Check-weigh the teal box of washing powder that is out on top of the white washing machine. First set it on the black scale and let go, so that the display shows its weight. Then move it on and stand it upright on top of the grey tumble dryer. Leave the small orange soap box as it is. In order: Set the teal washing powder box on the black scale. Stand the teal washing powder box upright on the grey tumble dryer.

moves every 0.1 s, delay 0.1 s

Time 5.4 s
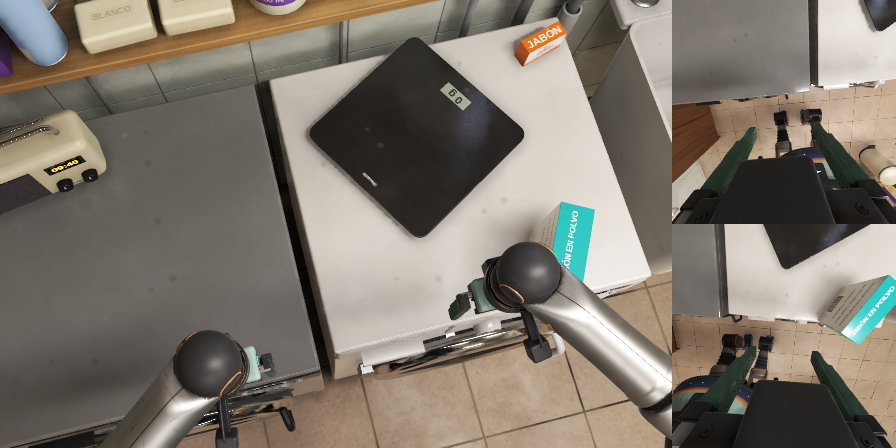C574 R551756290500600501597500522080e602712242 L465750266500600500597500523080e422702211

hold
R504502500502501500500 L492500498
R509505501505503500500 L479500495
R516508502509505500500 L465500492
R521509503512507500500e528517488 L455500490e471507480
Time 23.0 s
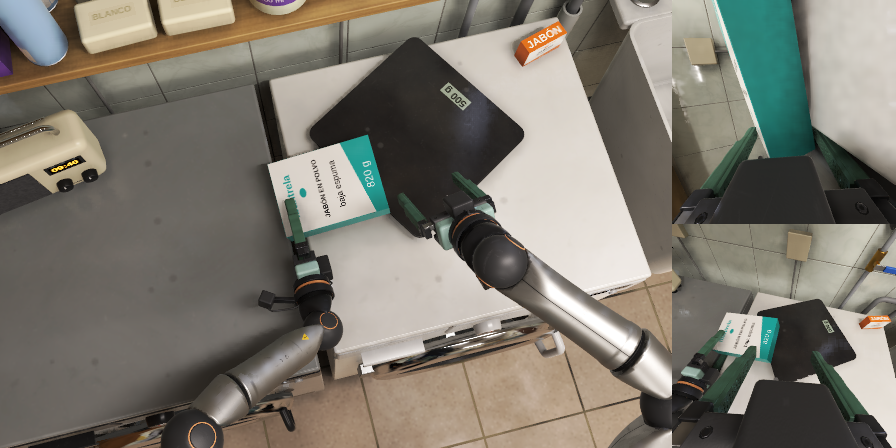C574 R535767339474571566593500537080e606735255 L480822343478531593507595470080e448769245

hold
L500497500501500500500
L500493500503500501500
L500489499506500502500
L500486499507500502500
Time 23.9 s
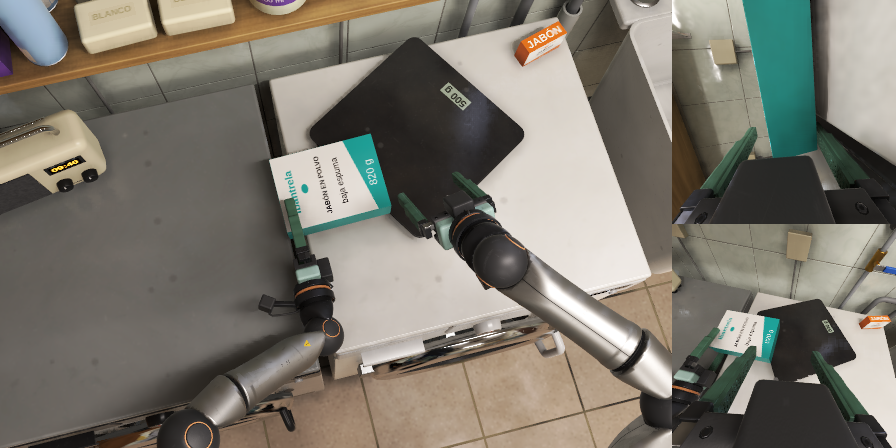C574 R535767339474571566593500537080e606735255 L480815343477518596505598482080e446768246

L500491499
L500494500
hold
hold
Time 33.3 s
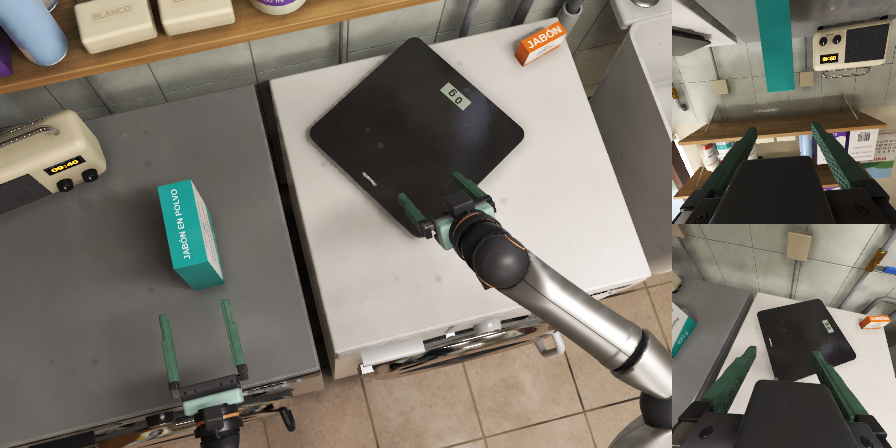C574 R535767339474571566593500537080e606735255 L447769293478499597403500478080e397740219

hold
hold
hold
hold
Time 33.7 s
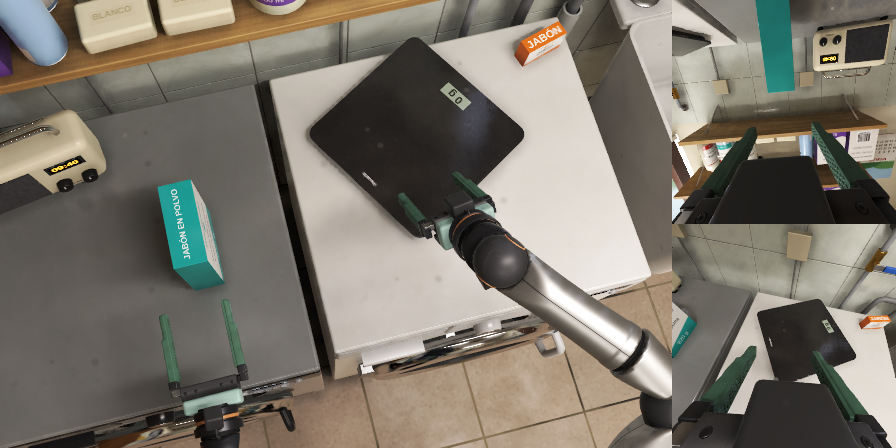C574 R535767339474571566593500537080e606735255 L447769292478499597403500478080e397740219

hold
hold
hold
hold
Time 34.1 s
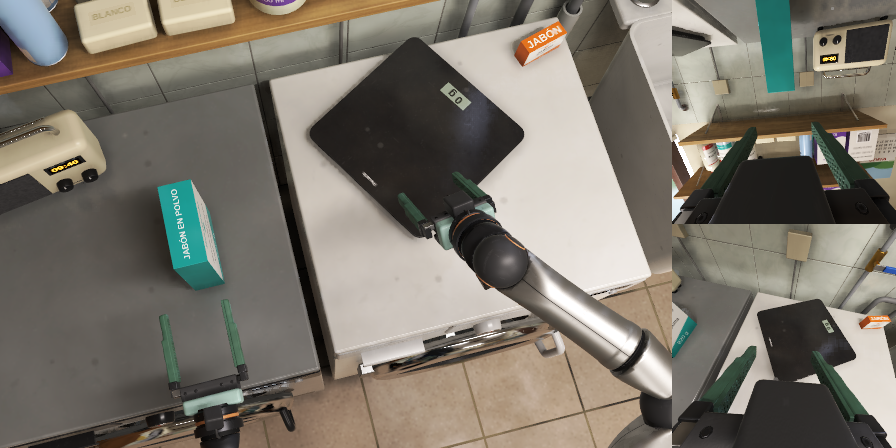C574 R535767339474571566593500537080e606735255 L447769292478499597403500478080e397740219

done
